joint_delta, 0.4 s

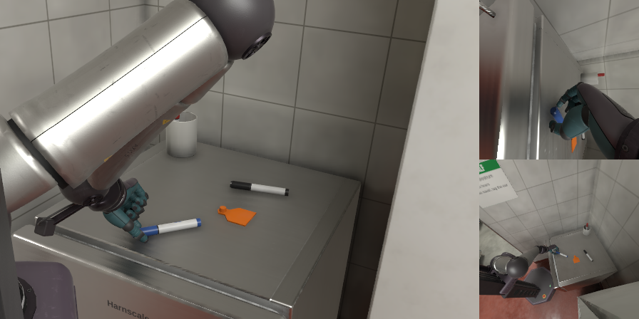R joints 76 59 49 131 23 -52 -102, 421 -235 15, 3 -56 -83, 100 6 0, 19, tips 15 23 124, 15 70 125, 6 43 74, -10 40 66, -21 39 60. Torso joints 719. Camera -390 -108 543, 84 -34 -42, -34 -94 6

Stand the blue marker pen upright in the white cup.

R501499500498500504499492t499506500i499494500m500500500r500500500l500500500
